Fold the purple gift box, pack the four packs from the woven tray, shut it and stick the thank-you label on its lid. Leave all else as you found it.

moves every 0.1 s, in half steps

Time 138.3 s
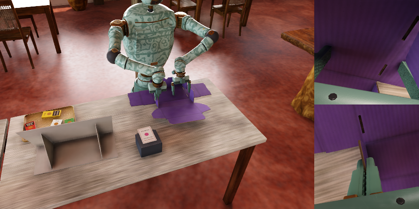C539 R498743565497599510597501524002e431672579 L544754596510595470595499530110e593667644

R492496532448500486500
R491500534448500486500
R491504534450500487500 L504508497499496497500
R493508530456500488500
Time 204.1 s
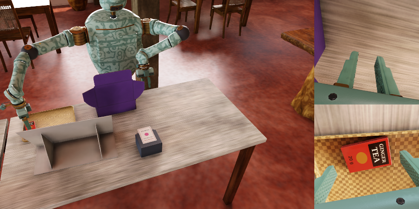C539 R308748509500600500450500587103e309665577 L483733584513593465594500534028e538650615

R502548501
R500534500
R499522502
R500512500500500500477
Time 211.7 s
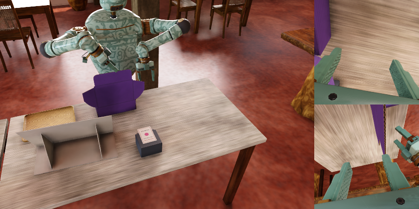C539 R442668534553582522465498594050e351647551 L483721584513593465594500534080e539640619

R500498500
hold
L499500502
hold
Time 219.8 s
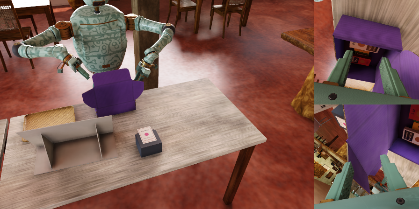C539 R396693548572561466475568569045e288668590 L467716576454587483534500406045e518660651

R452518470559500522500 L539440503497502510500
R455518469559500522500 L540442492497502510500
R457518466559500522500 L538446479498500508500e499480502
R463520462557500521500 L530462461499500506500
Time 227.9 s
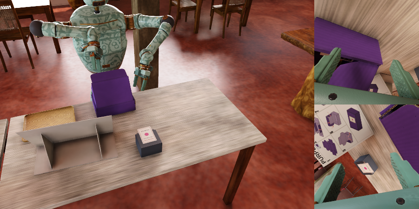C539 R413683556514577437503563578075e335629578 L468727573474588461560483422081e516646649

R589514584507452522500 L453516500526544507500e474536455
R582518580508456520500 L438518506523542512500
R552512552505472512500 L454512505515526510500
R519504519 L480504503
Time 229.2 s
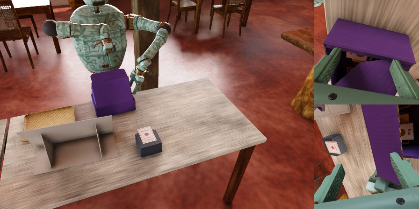C539 R430686571521582446471557577075e350629579 L457731573461591485536500407081e510653641

R497504496 L496508498
R498510492 L495516497
R498514490 L493522496
R498512492500498500500 L494524499
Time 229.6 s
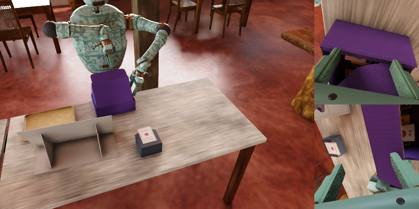C539 R430688570521582446471557577075e350631578 L457734573461591485536500407081e509656639

R496514498
R497520505 L499508502
R493538517
R489556530 L497506501502500501500
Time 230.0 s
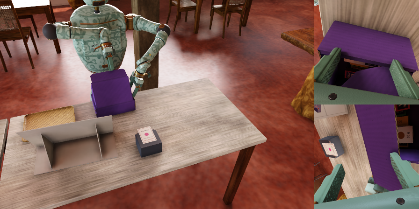C539 R429694571521582446470558576075e350633577 L457735573461591484536499407081e509656639

R488568532
R488574527
R491578518
R496576507500500500495
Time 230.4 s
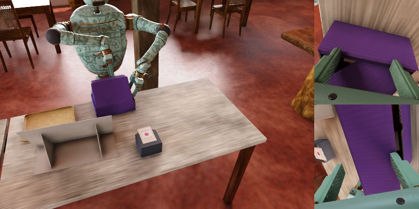C539 R427709577521582446470558576075e353641575 L457735573461591484536499407080e510656639

R500564496
R505552487500500500495
R507538479
R510526473500500500495
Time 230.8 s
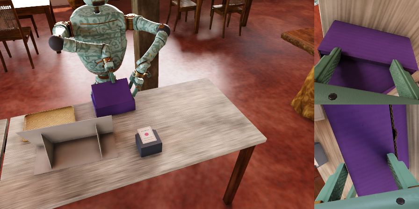C539 R427721575521582447470558576065e355649574 L456735573461591484537499407080e509657639

R511518470
R511514470496500498492
R505516487480502494500
R497518505468502488500
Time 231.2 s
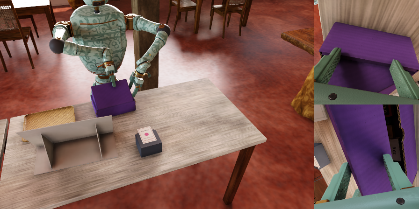C539 R429724570522579442472562573053e356653574 L456735572461591483537499407081e510656639

R495522513473500488500
R495526513491498495490
R495522513519500508500
R496512512541500517500
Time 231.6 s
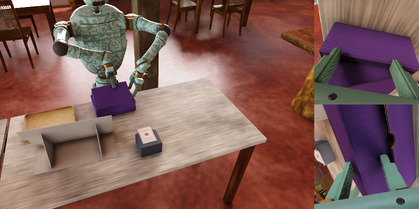C539 R428729573524574438473567569044e358656574 L456735572461590483537499407081e510656639

R495506513556500523500
R495506518562500524512
R492506523559500522500
R492506523551500518515
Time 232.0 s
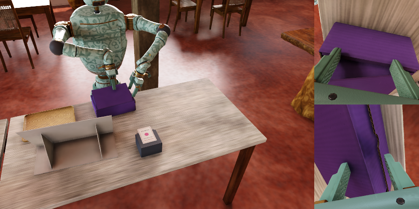C539 R426731577509596474465528589057e354655573 L456735572461590483537499407080e510656639

R493514521536500513500
R496520516523500508508
R496528512512500504500
R497530505
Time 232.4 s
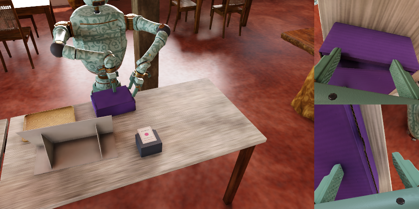C539 R425735580503600493464508593080e355659573 L456735572461590483537499407080e510656639

R499524502502500501500
R500514500
hold
R500496500 L500502504
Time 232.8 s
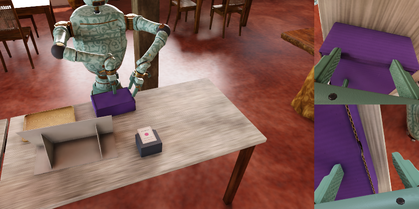C539 R425738580502600493464507593080e355661573 L456735572461590483537499407081e510656639

R500466500 L510472507
R494438499 L519444510503500499460
R466442491 L513444509
R435464481 L502468510e502474508
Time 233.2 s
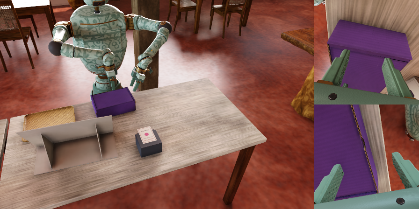C539 R422729579502600493464507593080e351654573 L459726574461591484537499407041e512652643

R419476473 L497480505
R417476474 L498480504
R420476476500500500500 L499480506
R424476478 L498480508
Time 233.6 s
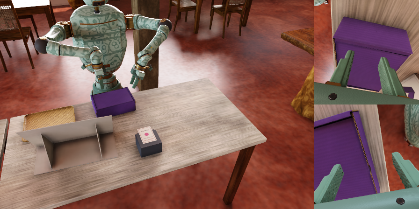C539 R405723574503600493464507593080e333651572 L459722575461591484536500407041e512648644

R451486485
R482494495 L497496501
L500500500
R502500501
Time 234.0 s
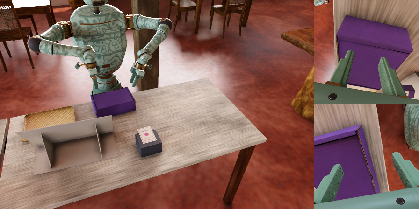C539 R399721572503600494464507593080e326650573 L459721575461591485537500407041e512648644

hold
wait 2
L499498502
L497498501
hold
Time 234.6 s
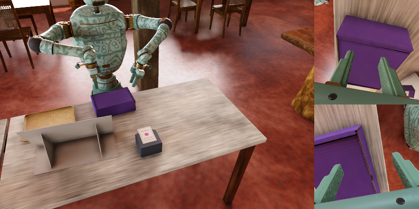C539 R399722572503600494464507593080e326650573 L458721575461591485536500407041e512648644

hold
hold
hold
B504498498
B508495495
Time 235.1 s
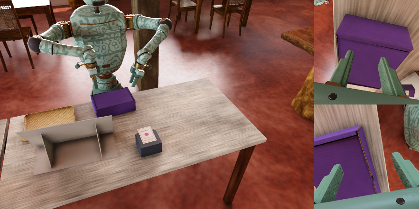C539 R398721571503600493464507593080e326650572 L458720574461591484536500407041e512648643

B512493492
B515492490
B518491488
B520489487
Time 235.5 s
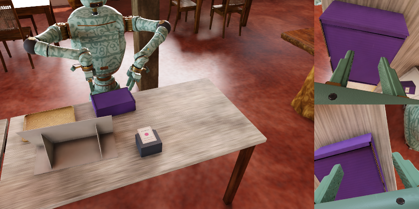C539 R393721563502600493467507594080e322650567 L453721564460591486533500406041e509648632

B522488486
B521488486
B521489486
B519490488
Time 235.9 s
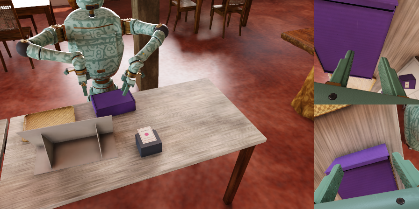C539 R386722552502600493471507596080e315650560 L446721551460591488529500404041e505648617

B516491490
B513493492
B510495493
B506497496
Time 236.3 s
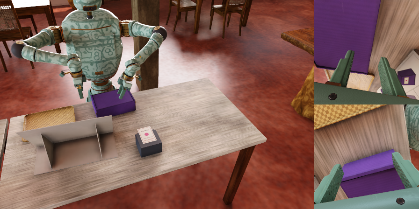C539 R382722546502600493474507596080e311650555 L442721544460591489527500404041e502648607

hold
L501498503
hold
hold
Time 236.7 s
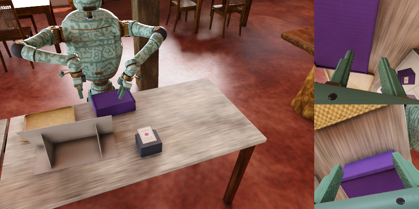C539 R382722546502600493474507596080e310650555 L442721544460591489527500404041e502648606

hold
L524510472482494486500
L546520443462488473500
L555522434456486468500
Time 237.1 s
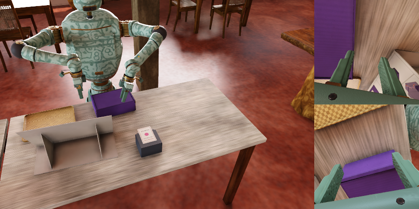C539 R382722546502600493474507596080e310650555 L448724536472592471531480407041e502646606

L556520432454486467500e494498494
L556518432454486467500e494516490
L555520434453486468500
L553516433453486468500
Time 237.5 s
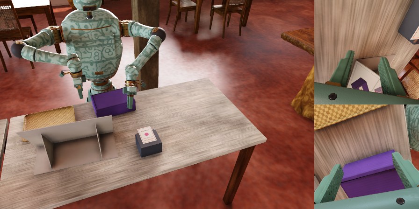C539 R382722546502600493474507596080e310650555 L460728521498581441531444423041e500649604

L554514432454486467500
L555512434454486467500
L555514434452486468500
L554512436452486468500
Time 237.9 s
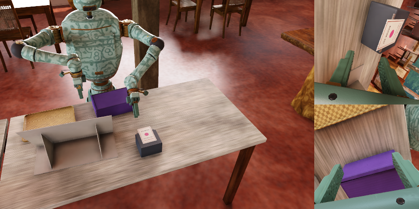C539 R382722546502600493474507596080e310650555 L472731507521555419521417449041e498662601

L551510443455486469500
L531506467472492481500
hold
L502498501496498498500
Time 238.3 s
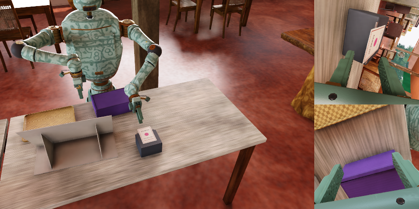C539 R382722546502600493474507596080e310650555 L478732501531538413513408464041e495673600

hold
hold
hold
hold
L507502483e488496489
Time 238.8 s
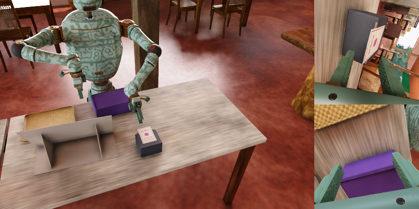C539 R382722546502600493474507596080e310650555 L478732501531538413513407465041e494673599

L513504466
L515506458
L514508460
L512508468
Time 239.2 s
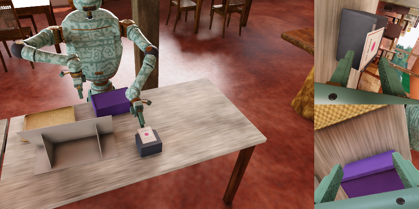C539 R382722546502600493474507596080e310650555 L481734492531538413513407465041e489675596

L509508475
L505504487
hold
hold
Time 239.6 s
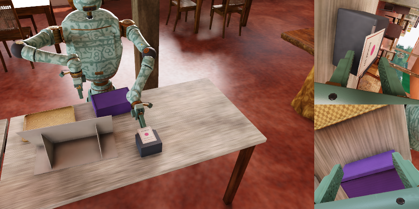C539 R382722546502600493474507596080e310650555 L482735489531538413513407465041e486676594

L499498502500500500460
L500500500
hold
hold
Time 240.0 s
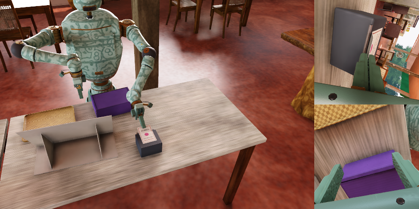C539 R382721546502600493474507596080e310650555 L482734488532537412512407465000e486676594

R497500496500502500460 L500506504
R485500476502510501460 L499494502500500500500
R473498456503520499460 L501476498497500501500
R466498448504524500460 L502454496494500499500e509474500
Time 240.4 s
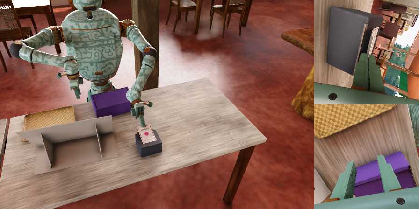C539 R378722540502600495483505598020e308651555 L482730488532535412512406467000e487675595

R464500445504524500465 L504444493492500498500
R464500445504524502500 L503440490492500498500
R464500445502524501500 L503438490493500496500
R466498445503524499500 L502434492493500496500
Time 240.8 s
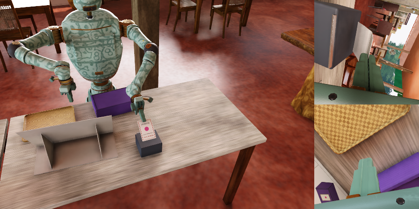C539 R370722528500600498501502600000e305652556 L483718486532529410510404472000e489669595

R468498449503524499500 L504436493492500498500
R480498469502516501500 L503458495494500499500
R494500490
R500500500
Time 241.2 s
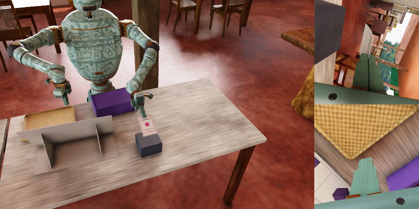C539 R367722522500600499510501599000e304652557 L483711485533526409509403476000e491666596

hold
B500499501
B497496508
B491491520
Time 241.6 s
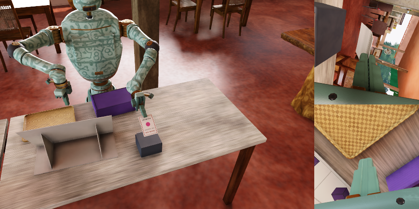C539 R368722522500600499509501600000e304652556 L485711487534526410509403476000e490666597

L498496504 B484484535
Le498492499 B478477548
B474471559
B471467567
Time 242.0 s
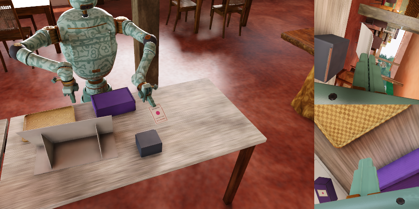C539 R377722529500600499493501600000e308652552 L498711512548526416513403478000e487665618

B469465571
B468464574
B469465572
B471467567
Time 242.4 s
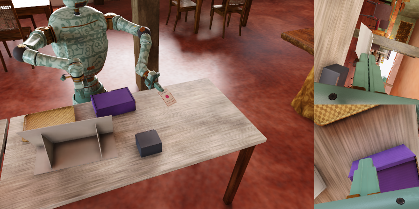C539 R387722539500600499472501596000e316652547 L509710548564526428517403481000e476665649

B475472557
B479477547
B485485532
B492492518
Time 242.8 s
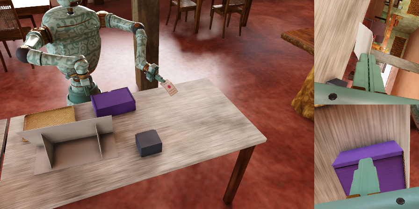C539 R392722546500600499460501592000e321652545 L512710570573526436520403483000e465665669

hold
hold
hold
hold
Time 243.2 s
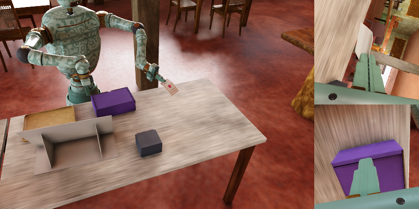C539 R393722546500600499460501592000e321652544 L513711571573526437520403483000e464665670

R496496498 L447496497500508500500
R497496494 L396498492500514500500
R498494492 L376496491500516500500e503496504
R497494494 L372496489500518500500e498496495
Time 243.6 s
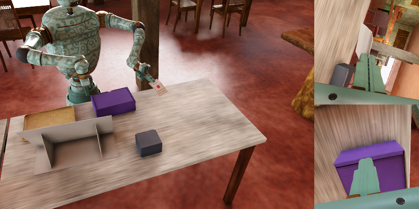C539 R393721544500600499460501592000e321652544 L492710569567526430518403481000e465664672

R497496494 L373496487500518500500e495500488
R498496492 L375498488498518499500e492506485
R498494492 L372498489498518499500e487510477
R497494494 L371498491500518500500e485512474
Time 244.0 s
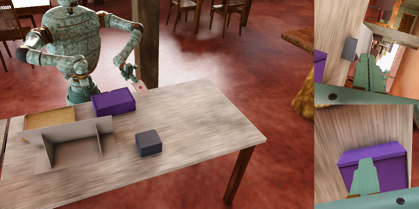C539 R392720542500600499460501592000e320652544 L464710567557526422515403479000e464665668

R497494494 L374502490500516500500e481516467
R496494491 L377506489500516500500e475520462
R496494491 L375512488500518500500e471524460
R497494494 L376518491500518500500e466530457
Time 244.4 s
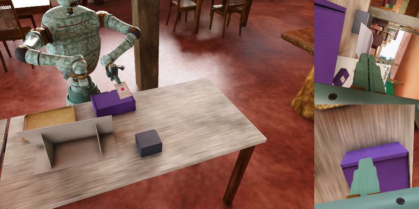C539 R391719541500600499460501592000e319651544 L438712564546526415512403477000e459669661

R497496494 L378528492500518500500e460538456
R498496492 L388532493497516501500e456538459
L429522497e471526473
R498498499 L473508499500504500500e490510490
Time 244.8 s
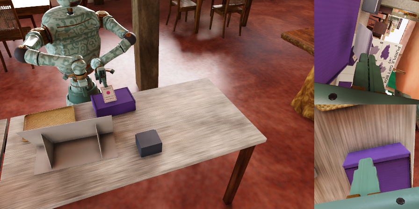C539 R391719539500600499460501592000e319651544 L419718563539525412510403477000e451676653

hold
hold
hold
L500498500
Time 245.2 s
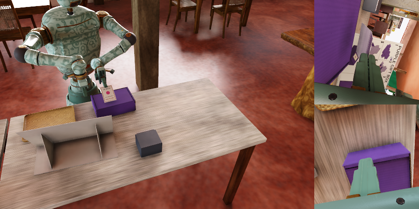C539 R391719539500600499460501592000e319651544 L419718563538526411510403476000e451676652

L502498501
hold
L502498501
hold
hold
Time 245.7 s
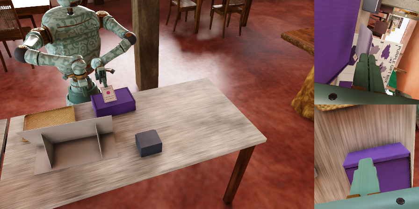C539 R391719539500600499460501592000e319651544 L419718563538526411510403476000e451676653

hold
R541504522 L497514505
R581508543 L496528507
R598510554 L497532510
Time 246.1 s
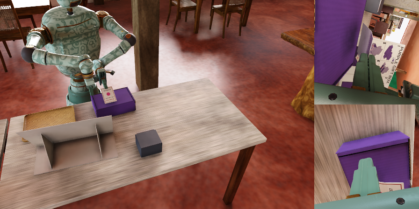C539 R402720545500600499460501592000e328652546 L419722564538526411510403476000e450678653

R594512552 L495528509
R587520549 L494526508
R579532544 L494526508e494514499
R552556530 L496524507e494512499
